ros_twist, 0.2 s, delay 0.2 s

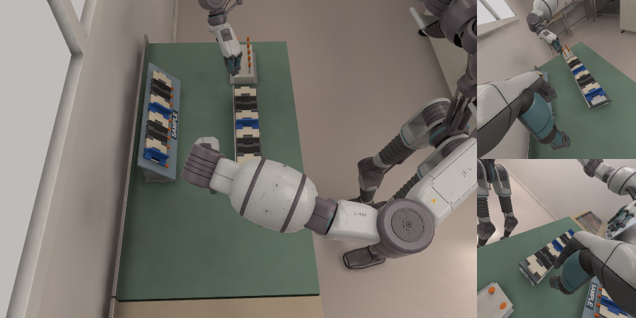R 663 -335 185, 1 0 -100, -20 98 0, 9, tips 21 38 153, 24 79 155, 9 54 93. L 801 125 268, 0 0 -100, 3 100 0, 94, tips 21 0 153, 30 -115 155, 6 -115 155. Base. Camera 843 715 1282, -11 -52 -85, -98 18 1

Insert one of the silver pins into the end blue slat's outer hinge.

right_twist: {linear: {x: 0.000, y: 0.000, z: 0.000}, angular: {x: 0.00, y: 0.00, z: 0.00}}
right_gripper: {position: 0.008}
right_thumb: {thumb_x: 0.000, thumb_y: 0.000, thumb_z: 0.000}
right_index: {index_x: 0.000, index_y: 0.000, index_z: 0.000}
right_middle: {middle_x: 0.000, middle_y: 0.000, middle_z: 0.000}
left_twist: {linear: {x: 0.000, y: 0.000, z: 0.000}, angular: {x: 0.00, y: 0.00, z: 0.00}}
left_gripper: {position: 0.095}
left_thumb: {thumb_x: 0.000, thumb_y: 0.000, thumb_z: 0.000}
left_index: {index_x: 0.000, index_y: 0.000, index_z: 0.000}
left_middle: {middle_x: 0.000, middle_y: 0.000, middle_z: 0.000}
cmd_vel: {linear: {x: -0.094, y: -0.175}, angular: {z: 0.17}}
